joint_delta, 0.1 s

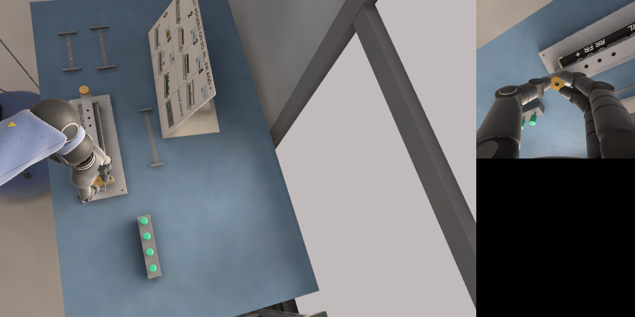R joints 123 60 -124 121 -78 11 69, 626 -398 963, -1 0 -100, 19 98 0, 13, tips 0 -19 176, 15 16 177, -15 17 177. Torso joints 650. Base. Camera 876 -682 2002, 13 36 -93, 99 6 16

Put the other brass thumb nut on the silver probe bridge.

R496501507501497501741487t500523490i500481492m500484493 B500500500
